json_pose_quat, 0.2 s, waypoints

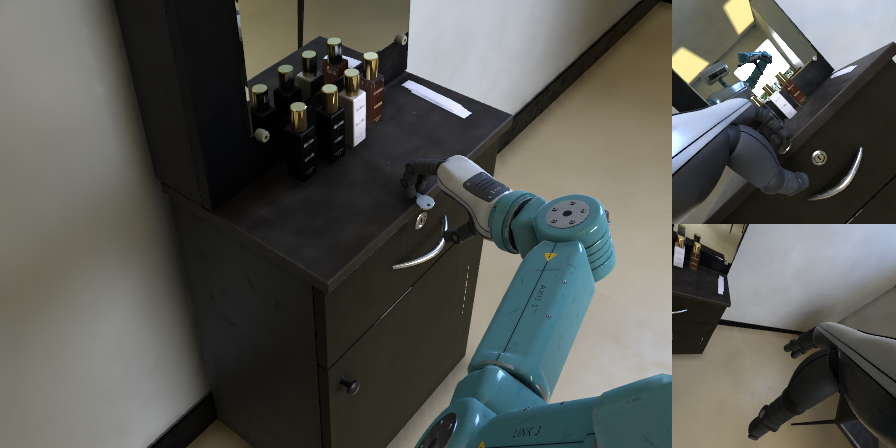R 583 -93 829, 0 0 -100, 100 0 0, 96, tips 15 -12 123, 21 106 124, 4 106 125. L 723 264 551, 46 31 -83, -69 -48 -55, 55, tips 15 -12 124, 21 -83 126, 4 -82 125. Camera 47 436 1186, 72 -6 -69, -9 -100 -2
{"right": {"position": [0.583, -0.093, 0.829], "rotation": [0.000, -0.707, -0.707, 0.000], "gripper": 0.096, "thumb": [0.015, -0.012, 0.123], "index": [0.021, 0.106, 0.124], "middle": [0.004, 0.106, 0.125]}, "left": {"position": [0.723, 0.264, 0.551], "rotation": [0.255, -0.848, 0.444, -0.135], "gripper": 0.055, "thumb": [0.015, -0.012, 0.124], "index": [0.021, -0.083, 0.126], "middle": [0.004, -0.082, 0.125]}}

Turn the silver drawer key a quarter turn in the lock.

{"left": {"position": [0.725, 0.265, 0.551], "rotation": [0.263, -0.846, 0.444, -0.136], "gripper": 0.049, "thumb": [0.015, -0.016, 0.124], "index": [0.021, -0.079, 0.126], "middle": [0.004, -0.078, 0.125]}}
